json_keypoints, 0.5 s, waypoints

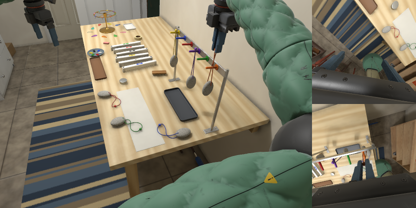R 872 -267 378, 0 -1 -100, -57 -82 0, 10. L 643 381 317, 0 0 -100, 0 -100 0, 110. Camera 246 -478 688, 60 44 -66, 59 -81 0
{"right": {"points": [871.8, -265.9, 498.0, 880.7, -254.4, 378.0, 863.9, -278.8, 378.1]}, "left": {"points": [643.3, 381.2, 437.4, 643.0, 316.5, 317.3, 642.9, 446.5, 317.5]}}

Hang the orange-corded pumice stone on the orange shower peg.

{"right": {"points": [870.9, -266.6, 442.1, 883.1, -249.8, 322.1, 859.6, -284.1, 322.1]}, "left": {"points": [642.9, 381.5, 437.8, 642.8, 316.6, 317.7, 642.7, 446.6, 317.8]}}
